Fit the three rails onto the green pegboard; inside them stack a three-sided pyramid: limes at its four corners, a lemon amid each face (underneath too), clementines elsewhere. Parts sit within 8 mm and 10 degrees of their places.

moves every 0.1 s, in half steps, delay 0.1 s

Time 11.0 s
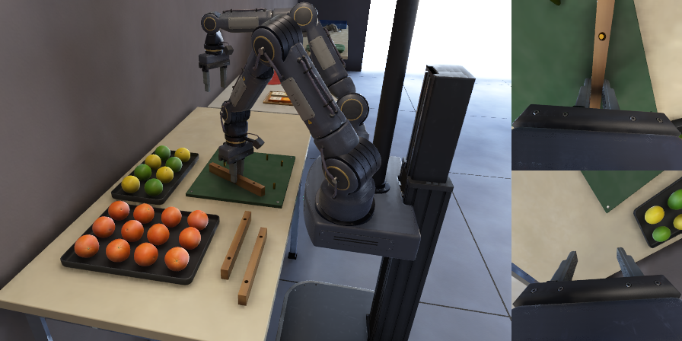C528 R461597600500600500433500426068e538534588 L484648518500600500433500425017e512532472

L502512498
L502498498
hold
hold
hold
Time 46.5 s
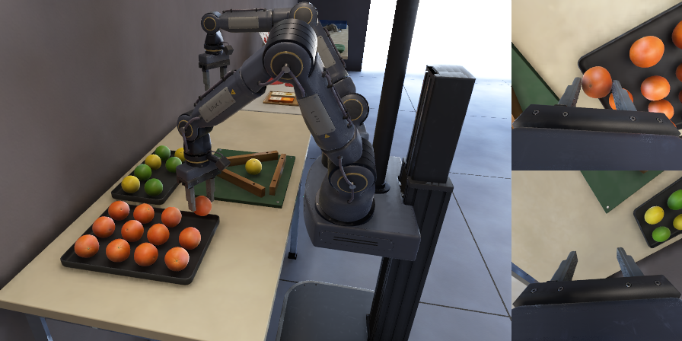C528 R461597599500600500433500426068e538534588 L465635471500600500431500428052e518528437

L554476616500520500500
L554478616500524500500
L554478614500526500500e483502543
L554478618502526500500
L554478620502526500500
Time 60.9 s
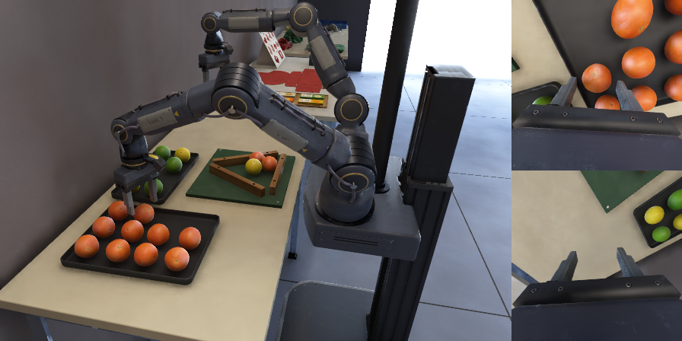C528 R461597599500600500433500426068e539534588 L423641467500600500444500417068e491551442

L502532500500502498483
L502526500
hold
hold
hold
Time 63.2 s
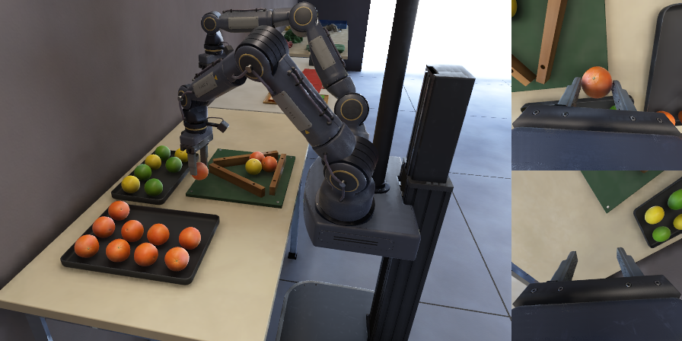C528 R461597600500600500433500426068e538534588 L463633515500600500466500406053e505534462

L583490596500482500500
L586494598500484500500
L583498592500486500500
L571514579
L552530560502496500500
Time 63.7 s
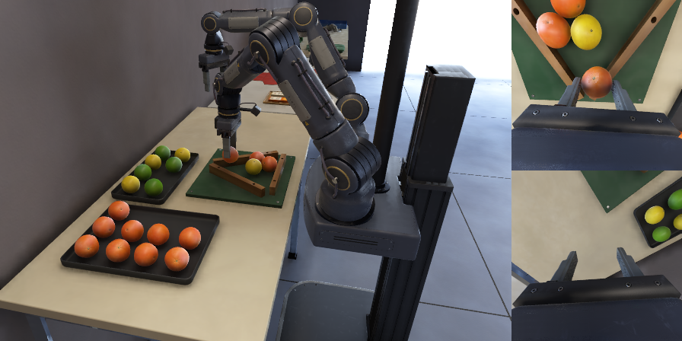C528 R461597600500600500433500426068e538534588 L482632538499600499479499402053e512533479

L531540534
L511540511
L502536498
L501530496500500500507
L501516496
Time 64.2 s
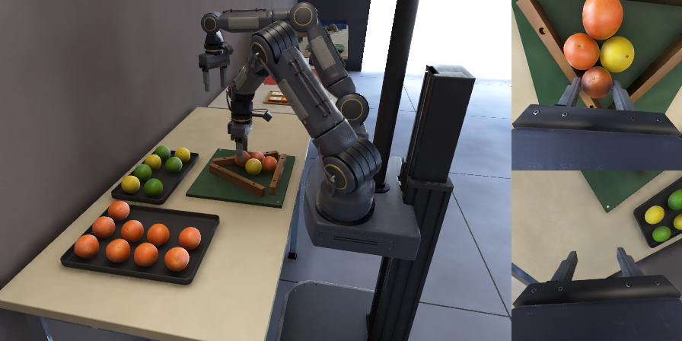C528 R461597600500600500433500426068e538534588 L487642544500600500480500402053e510537485

hold
L500498498
hold
hold
hold
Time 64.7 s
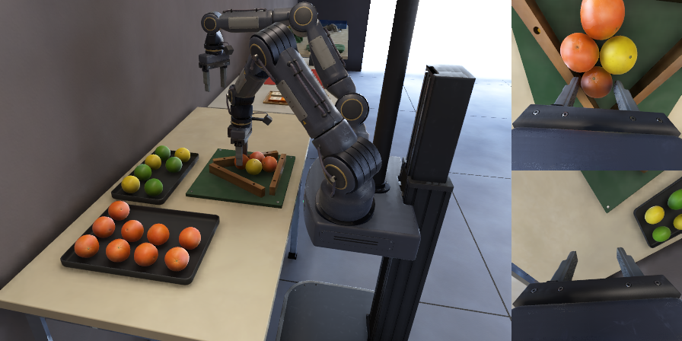C528 R461597600500600500433500426068e538534588 L487643544500600500480500402060e510537486

hold
hold
hold
L501498496
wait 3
L500476498e496496486
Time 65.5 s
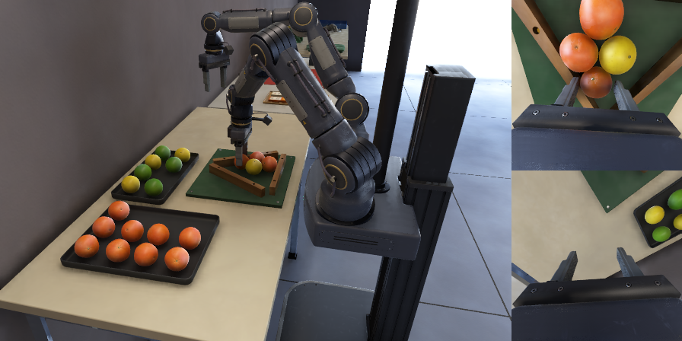C528 R461597600500600500433500426068e538534588 L487643544500600500480500402060e510537485

L499456490500500500508e503486473
L490448457500498500500
L481458420500496500500
L471474391500488500500
L467488375500480498500
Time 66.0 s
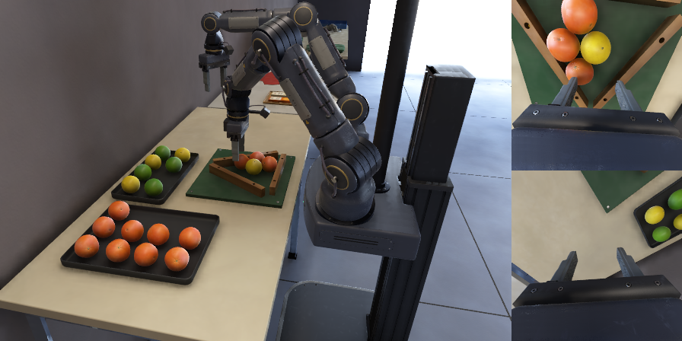C528 R461597600500600500433500426068e538534588 L483633530499600500484500401068e512531471

L466496369500474498500
L466498365500470500500
L466498367500470500500
L467498371500472500500
L464498370498470500500
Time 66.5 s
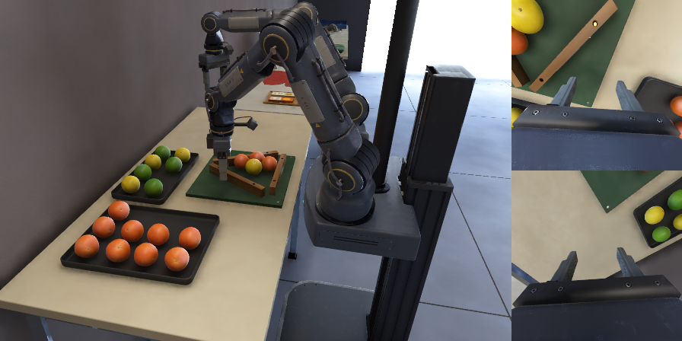C528 R461597600500600500433500426068e538534588 L473633495500600501509501400068e518526450

L467498371498470500500
L466498367498470500500
L467500371500472500500
L464500370500472500500
L465502374500476500500
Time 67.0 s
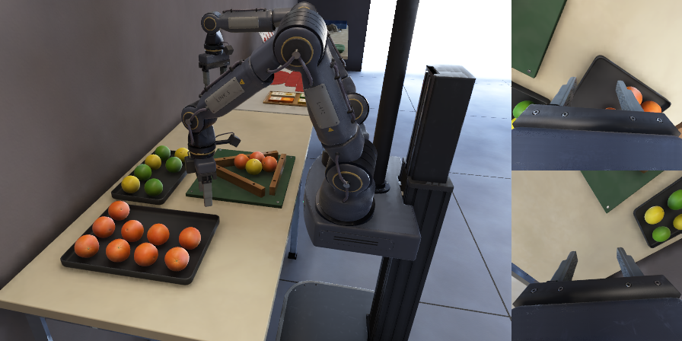C528 R461597599500600500433500426068e538534588 L464633461500600501535501406068e522526438

L471512385498484500500
L478524408498490500500
L486534443
L495538476
L499524494
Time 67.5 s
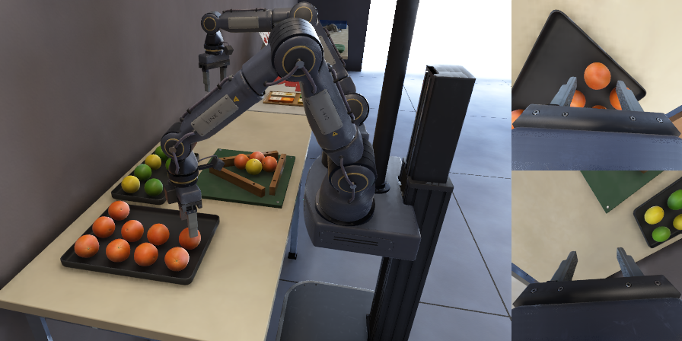C528 R461597599500600500433500426068e538534588 L459640441501600500543500410068e517530434

hold
hold
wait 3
L502500502
hold
L502498502
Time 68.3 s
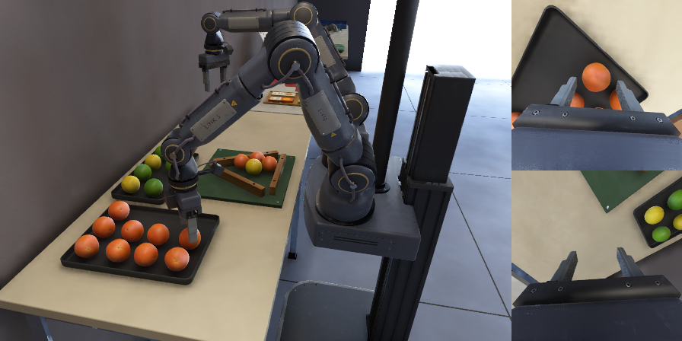C528 R461597599500600500433500426068e538534588 L459641441500600500543500410068e517530434

hold
hold
hold
L502518500
L504532501500500500483
L504526499
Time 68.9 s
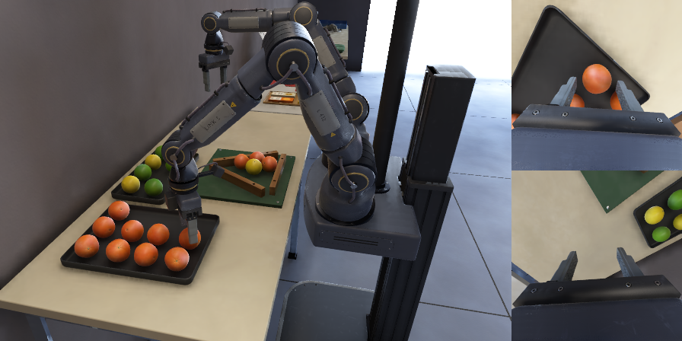C528 R461597599500600500433500426068e538534588 L459644441500600500543500410068e515531434

hold
hold
hold
hold
hold
L502498502500500500496
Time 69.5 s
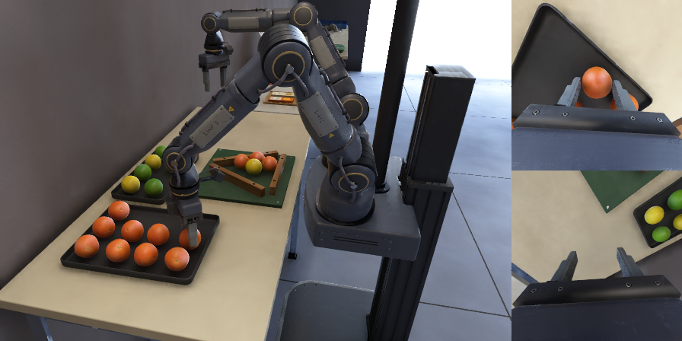C528 R461597599500600500433500426068e538534588 L459646441500600500543500410053e514532434

hold
hold
hold
L503476504
L506456513
L514450545500498502500
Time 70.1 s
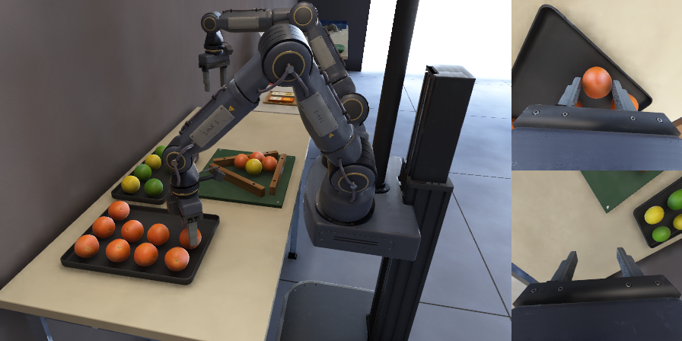C528 R460597599500600500433500426068e538534588 L459643442500600500543500410052e517530434

L525456579500496500500
L533470609500490500500
L537482626500484500500
L537488628500480500500
L538490630500480500500e494496545
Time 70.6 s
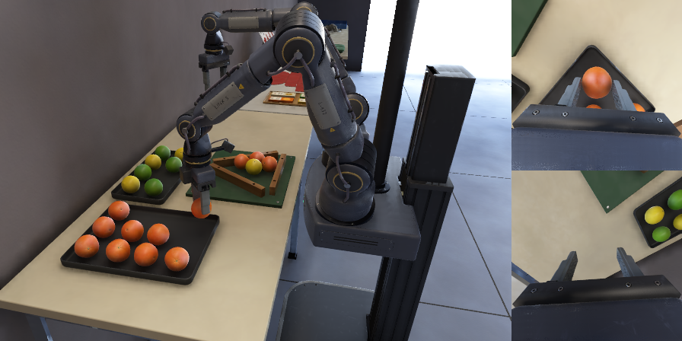C528 R461597599500600500433500426068e538534588 L466635467500600500551500414052e521525443

L539490628500480500500
L539490628502478500500
L539490630502478500500
L539490630500478500500
L538490630500480500500
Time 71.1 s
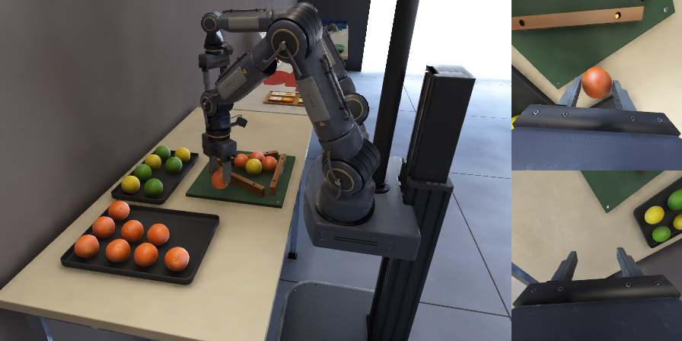C528 R461597600500600500433500426068e538534588 L476632501500600500567500425052e519525460

L537496626502482502500
L533510609502488502500
L528526589
L515538550502498500500
L507544519
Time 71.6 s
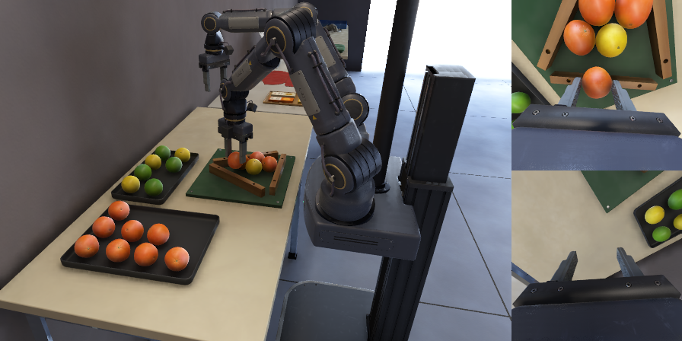C528 R461597600500600500433500426068e538534588 L484637531500600500575500433052e518530479

L502540498
L501532496500500500507
L500516498
hold
L502498498
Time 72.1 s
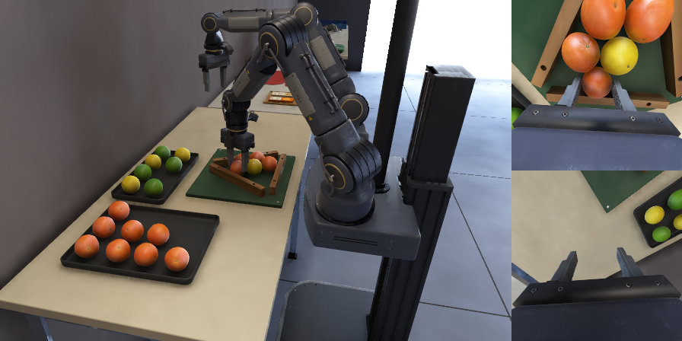C528 R461597600500600500433500426068e538534588 L484644531500600500575500434059e516532482

hold
hold
hold
hold
hold
L501498496
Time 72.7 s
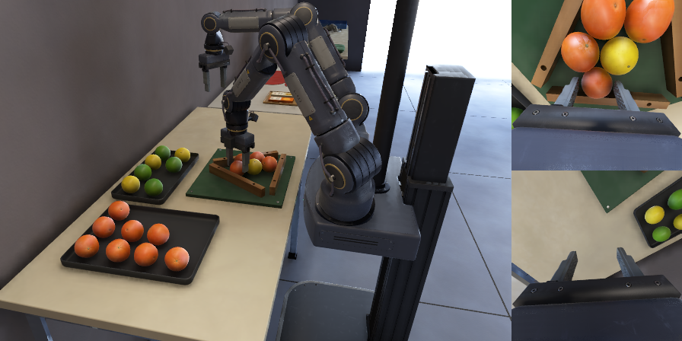C528 R461597600500600500433500426068e538534588 L484644531500600500575500434059e516532482

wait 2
L502500498
hold
L502496498
L501478496
L497458490500502500508
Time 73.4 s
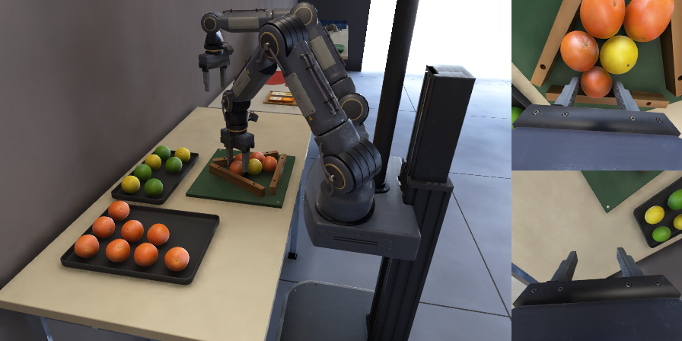C528 R461597600500600500433500426068e538534588 L484642530500600500575500434059e516531481

L483450464500504500500
L465456434500512500500
L451474408500530500500
L445488392500550500500
L443496389500562500500
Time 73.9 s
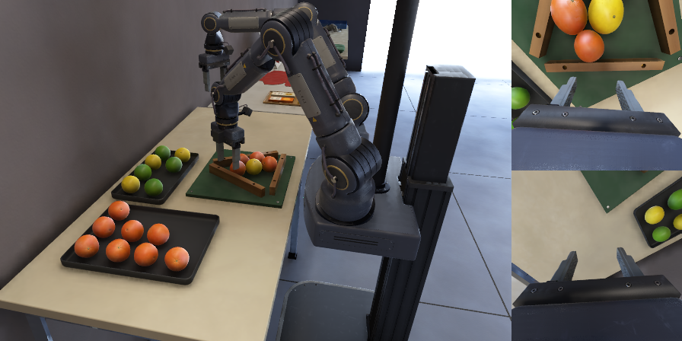C528 R461597600500600500433500426068e538534588 L474633512500600500559500419067e516528465

L443498393500568500500
L445498392500572500500
L443496393500572500500
L446498394500570500500
L443498393498572500500
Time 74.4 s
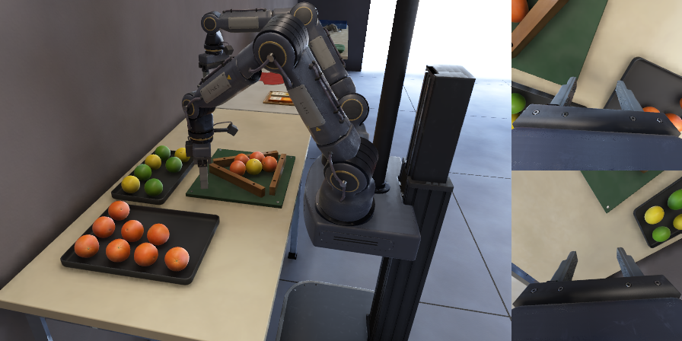C528 R461597600500600500433500426068e538534588 L458633481500600501493501400067e512530446

L446498396498570500500e484520444
L446498394500570502500
L445500392500566500500
L446502396500560500500
L449514404500544500500
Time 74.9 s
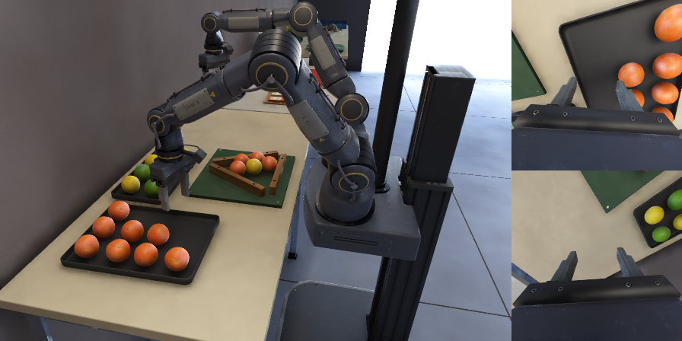C528 R461597599500600500433500426068e538534588 L444633456500600500442501418067e508536432

L459526423500524502500
L475534451498512502500
L491534481
L499522496
L502508498
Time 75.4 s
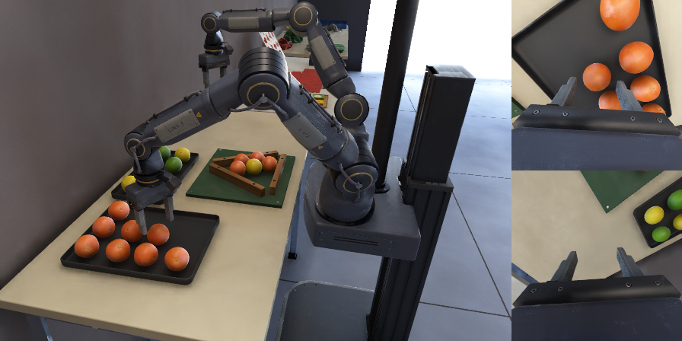C528 R461597599500600500433500426068e538534588 L438641445500600500433500426067e504542429

hold
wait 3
L502498502
L503498504
hold
hold
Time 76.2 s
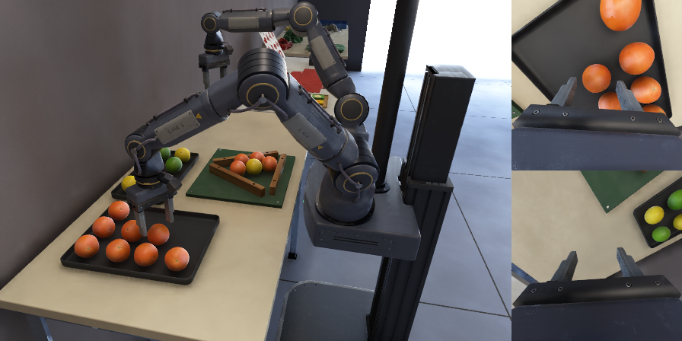C528 R461597599500600500433500426068e538534588 L438641445500600500433500426067e504542429

hold
L502516500
L502532500500498500483
L502528500
hold
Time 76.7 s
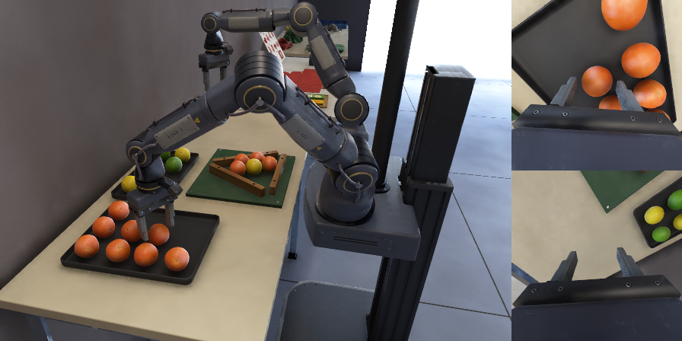C528 R460597599500600500433500426068e538534588 L438646445500600500434500425067e502543429

L502498500
hold
hold
L500498500500500500496
hold
hold
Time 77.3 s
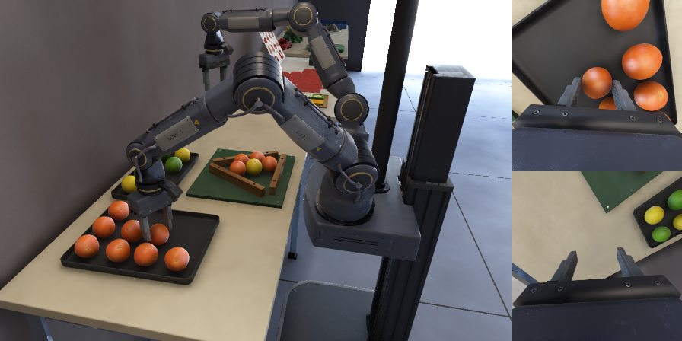C528 R461597599500600500433500426068e538534588 L438646445500600500434500425053e501544429

hold
L504478503
L509458509
L524450531500502500500
L544456557500504500500
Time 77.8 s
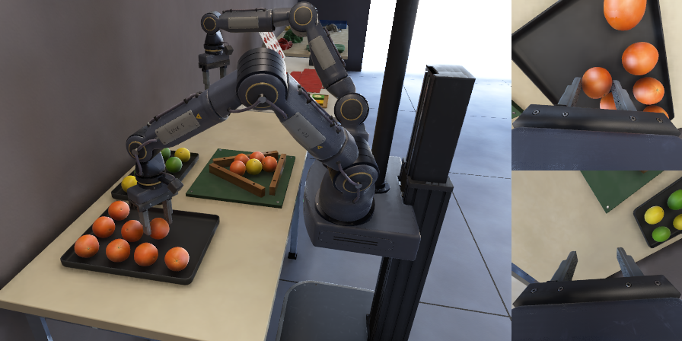C528 R461597599500600500433500426068e539534588 L441638449500600500433500426053e505540430

L561466581500510500500
L571480593500516500500
L576488599500522500500
L576490599500524498500
L576490599502524498500
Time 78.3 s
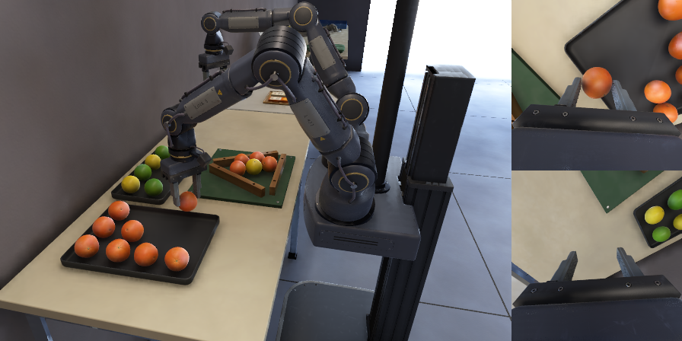C528 R461597599500600500433500426068e538534588 L457634472500600500423500436053e512532436

L576490601502526500500
L576488599500526500500
L576490599500524500500
L576490601500524500500e495498535
L573490597502524500500
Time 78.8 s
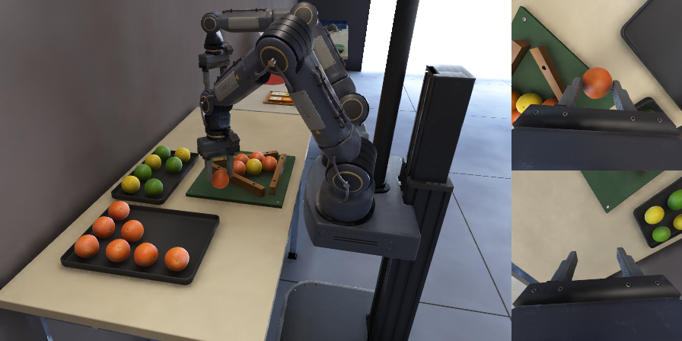C528 R461597600500600500433500426068e538534588 L477632498500600500410499455053e514529445

L576494599502522498500
L573500593500518498500
L561518579500512500500
L544534555
L524540527
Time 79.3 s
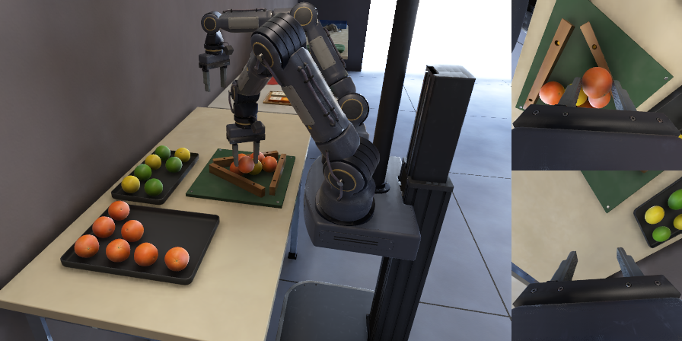C528 R461597600500600500433500426068e538534588 L494635520500600500405500468053e511530459

L509538509
L502534500
L502528498502500500507
hold
L502504498
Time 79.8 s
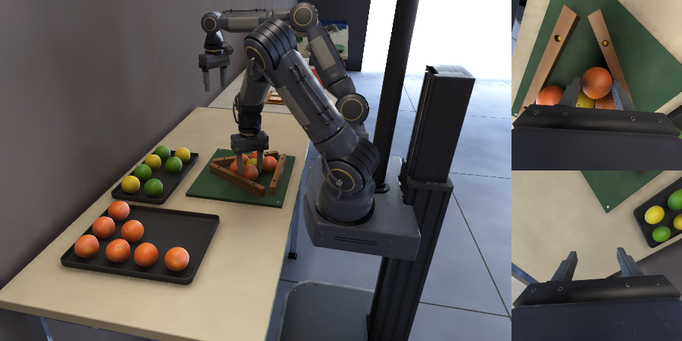C528 R461597600500600500433500426068e538534588 L495643521500600500405500468053e508533464

hold
hold
hold
hold
hold
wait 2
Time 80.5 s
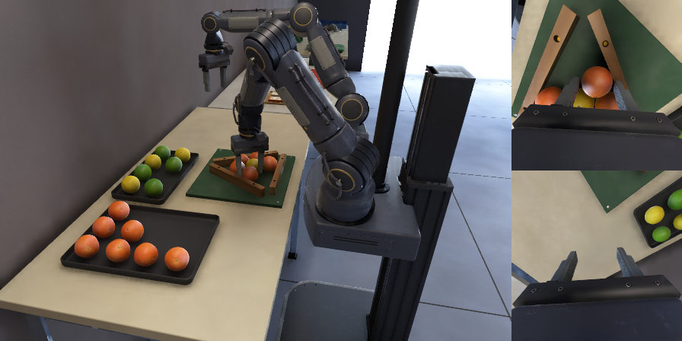C528 R461597600500600500433500426068e538534588 L495643521500600501405500468060e508533463

L500500498
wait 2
L502498498
hold
L502494498
L501476496
L499458490500500500508
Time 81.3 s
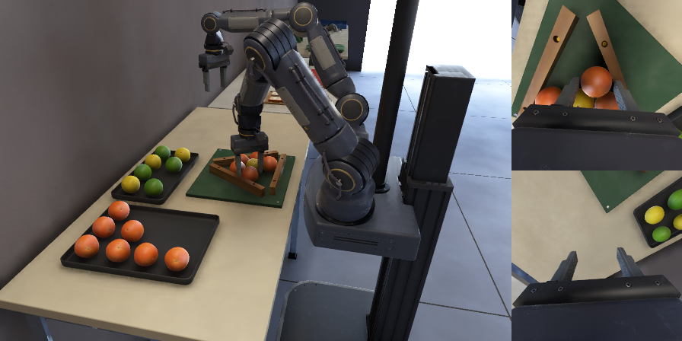C528 R461597600500600500433500426068e538534588 L494641521500600500405501468060e508532462

L485452460
L472458425500496500500
L460474394500490500500
L454488381500484500500
L451496375498480500500
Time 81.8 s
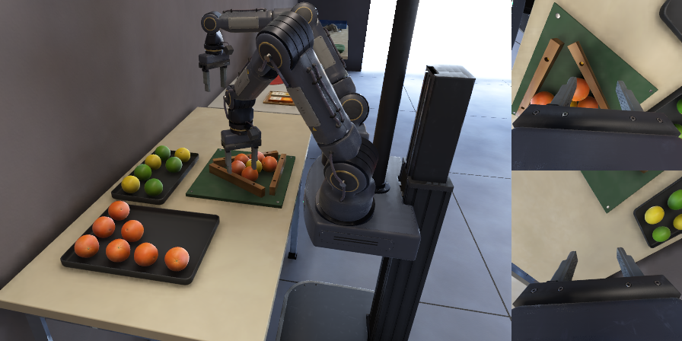C528 R461597600500600500433500426068e538534588 L485633497500600501408500460068e516528445

L451498373498478500500
L453498377500476500500
L451498373500476500500
L451498373498476500500
L451500375498476500500
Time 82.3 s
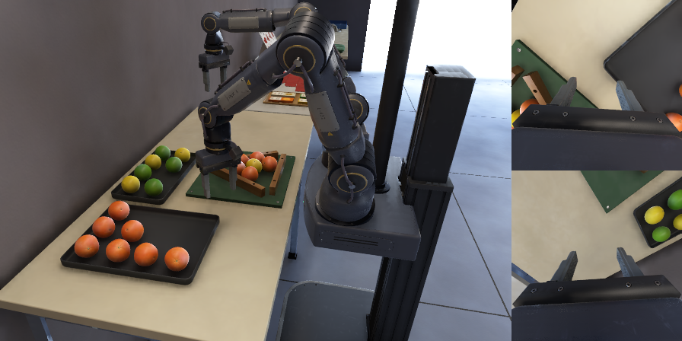C528 R461597599500600500433500426068e538534588 L473633468501600501418501443068e524527432

L451498373498476500500
L451498377498478500500
L451498375500478500500
L451502377500480502500
L457514393498486502500
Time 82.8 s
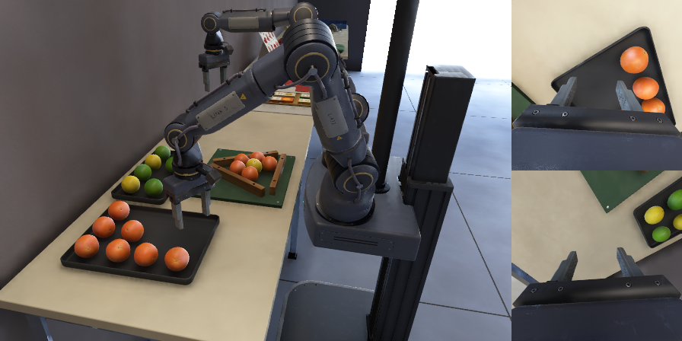C528 R461597599500600500433500426068e538534588 L458633432500600501432501427068e523530425

L466526412
L480534444498498500500
L493536477
L499524496
hold
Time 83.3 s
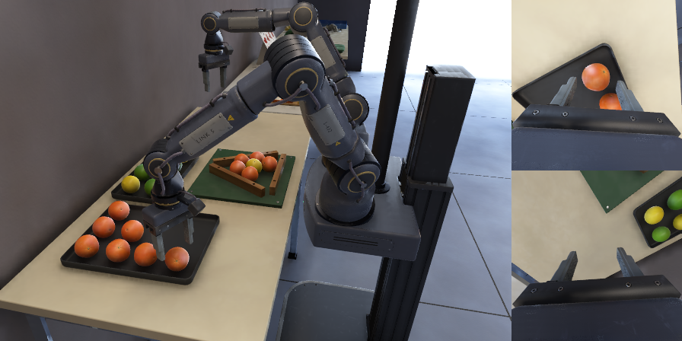C528 R461597599500600500433500426068e538534588 L454641422500600500433500426068e517535422

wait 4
L502498502
hold
hold
hold
L502508502
L504520503502498500500
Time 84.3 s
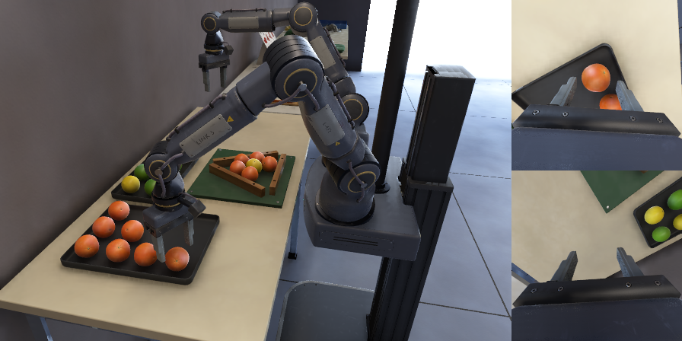C528 R461597599500600500433500426068e538534588 L454641422500600500433500426068e517535422

L504524501
L502520500
hold
hold
L502498500
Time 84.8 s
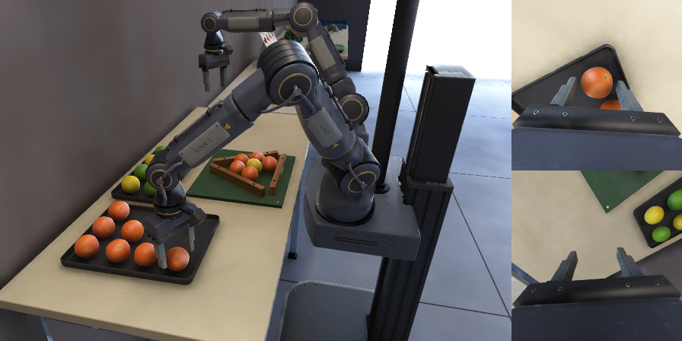C528 R461597599500600500433500426068e538534588 L454646422500600501434501425068e515537421

L502498500500500500483
hold
hold
hold
hold
hold
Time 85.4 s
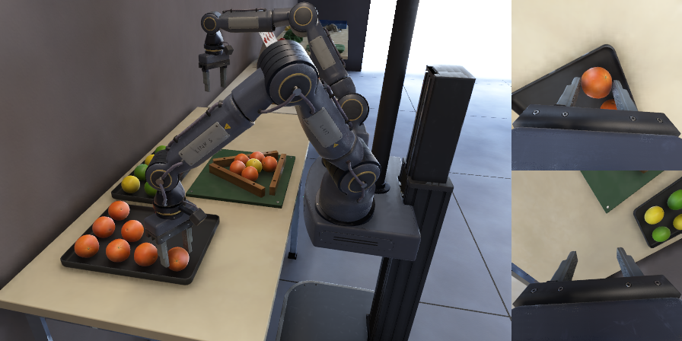C528 R461597599500600500433500426068e538534588 L454646422501600501434501425053e515537421

hold
L502498502498500502496
hold
L502498500500500500500
hold
hold
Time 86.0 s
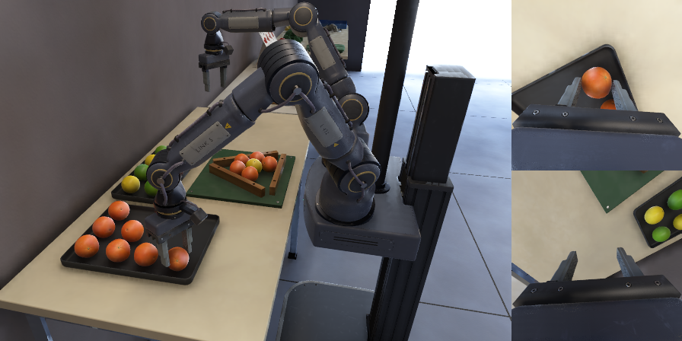C528 R461597599500600500433500426068e538534588 L454646422500600500434500425052e515537421

L503476504
L508456511
L521450538
L539458567504496497500
L553468596507492493500
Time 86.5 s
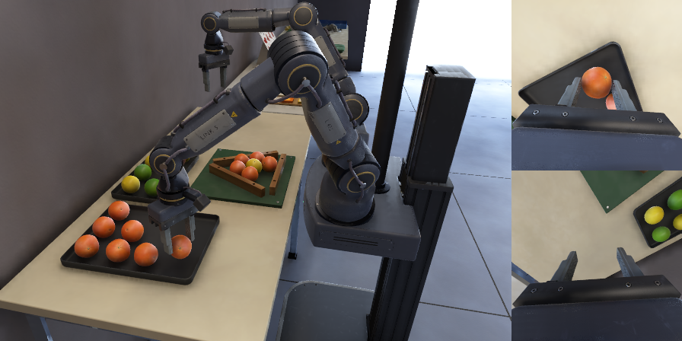C528 R461597599500600500433500426068e538534588 L458637430500600501435501424052e521531424

L561478611511486490500
L564486617515482488500
L564488619519480487500
L564488619520478487500
L564488621520478487500e509494505
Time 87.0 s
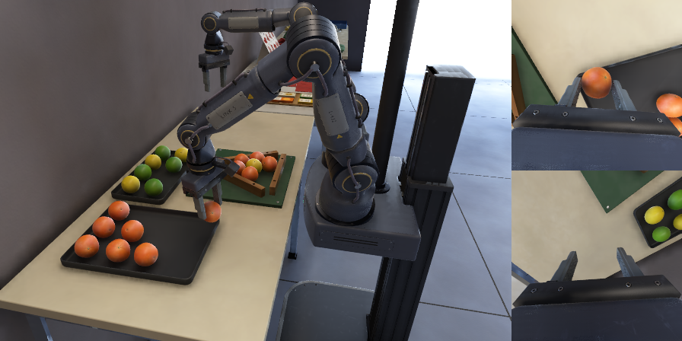C528 R461597599500600500433500426068e538534588 L476633463510598517450520415052e527527429

L564488619521478489500
L564488621521478489500
L562486621523478491500
L563486623523478491500
L562486619523478491500
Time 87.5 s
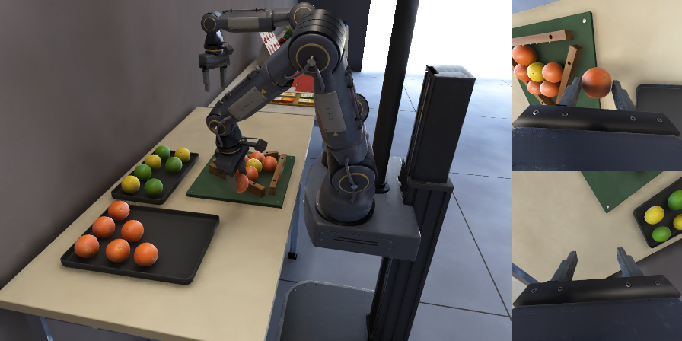C528 R461597600500600500433500426068e538534588 L491630492513593535468537413052e528525431

L561488621523478493500
L560494619520482495500
L559504613516486496500
L549526592510490499500
L533546564506496499500
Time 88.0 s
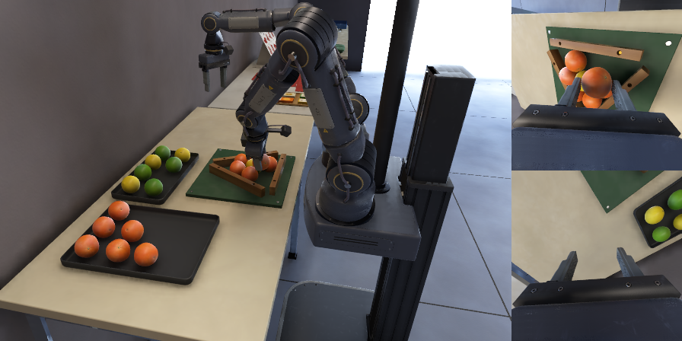C528 R461597600500600500433500426068e538534588 L507633522510586550483551416052e522526441

L519550534
L506546511
L500536500
L502528498500500500510
L502516498500500500508
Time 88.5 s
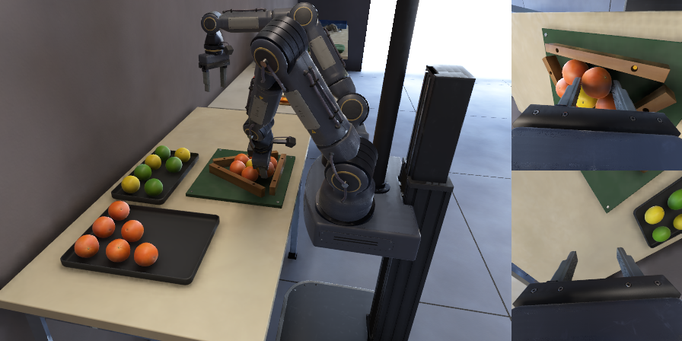C528 R461597600500600500433500426068e538534588 L508642525511586550483552416052e511531448

hold
hold
hold
hold
hold
